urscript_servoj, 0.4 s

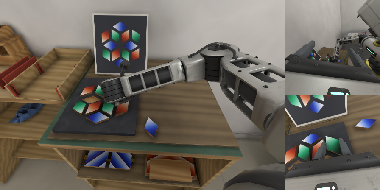R joints 80 28 -100 101 -153 92 108, 552 -155 57, 70 -36 -61, -46 -89 0, 42. L joints 75 42 -13 88 -47 86 -47, 402 184 503, -3 -100 -7, -93 5 -37, 110. Torso joints 412. Base. Head -25 43. Camera 115 -35 431, 66 -31 -68, -42 -91 0
servoj([1.3886, 0.4927, -1.7491, 1.7711, -2.6663, 1.6035, 1.8860]) # right
rq_move(158) # right
servoj([1.3017, 0.7343, -0.2239, 1.5359, -0.8254, 1.5037, -0.8217]) # left
rq_move(0) # left
set_torso([0.412])
set_base([0.000, 0.000, 0.0000])
set_head([-0.4333, 0.7523])

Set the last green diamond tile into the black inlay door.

servoj([1.3680, 0.4867, -1.7593, 1.7573, -2.6862, 1.5916, 1.8979]) # right
rq_move(181) # right
set_base([0.000, 0.000, 0.0001])
